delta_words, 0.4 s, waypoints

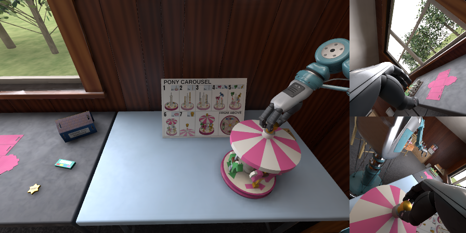R 308 352 359, 0 100 0, -95 0 -32, 23, tips 13 28 124, 22 65 125, 4 67 125. L -574 390 44, -50 76 41, 59 65 -49, 38, tips 15 -20 125, 21 -74 126, 4 -74 126. Base. Head -22 41. Camera 647, 0 66 75, 100 0 0

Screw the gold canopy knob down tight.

R left 1 down 2 cw 13 close 15t508530488i498482494m500489496 L right 0t500500500i500500500m500500500 B500500500
